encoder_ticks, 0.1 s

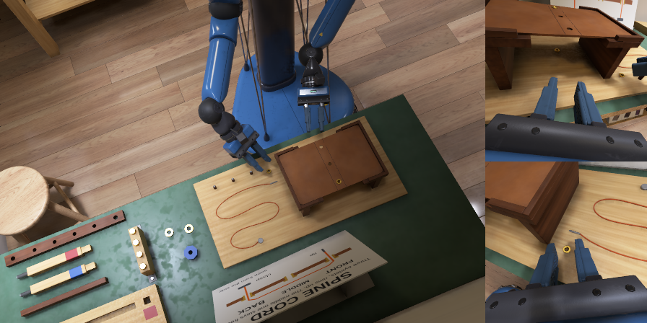R joints 30 -9 94 46 -64 108, 480 -276 59, 65 38 -66, 50 -87 0, 28. L joints -55 -8 80 -79 -33 -89, 439 -85 61, 88 -32 -35, -35 -94 0, 28. Torso joints 769. Base. Camera 997 -394 1375, -38 5 -92, 36 93 -10
2385,1943,3123,2575,1318,3273,28,1427,1960,2962,1144,1677,1031,28,769,0,0,2048

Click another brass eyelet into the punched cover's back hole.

2385,1943,3123,2575,1318,3272,28,1429,1962,2951,1128,1681,1049,28,769,0,0,2048
